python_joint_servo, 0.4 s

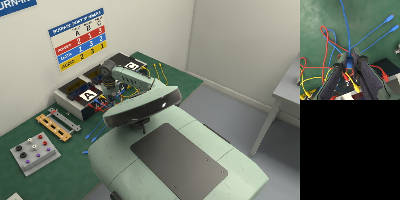R joints 80 106 -72 106 112 -102 48, 635 -179 145, -1 2 -100, 30 95 1, 12. Torso joints 594. Base. Camera -282 353 1125, 55 -50 -67, -66 -75 1
arm.servo_j([1.393, 1.851, -1.257, 1.841, 1.952, -1.783, 0.843])
arm.gripper.move(0.012)
torso.move(0.594)
base.move(0.000, 0.000, 0.000)

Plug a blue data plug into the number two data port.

arm.servo_j([1.321, 1.854, -1.351, 1.529, 1.854, -1.798, 0.284])
arm.gripper.move(0.000)
torso.move(0.595)
